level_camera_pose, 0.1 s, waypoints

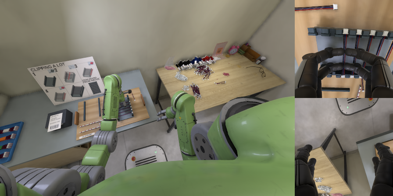R 148 604 228, 0 100 10, -100 0 3, 126, tips 18 -79 144, 18 78 144, -18 78 144, -18 -78 144. L -194 670 367, 0 100 0, 33 0 -94, 0, tips 18 9 130, 18 -7 131, -18 -8 131, -18 8 131. Base. Camera 717, 0 85 53, 100 0 0
R537651307500600510400500503126t500500500i500500500m500500500r500500500 L452668342500600500533500406000t500500500i500500500m500500500r500500500 B500500500

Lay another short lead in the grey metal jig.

L452668342500600500533500406001t500501500i500498500m500498500r500502500
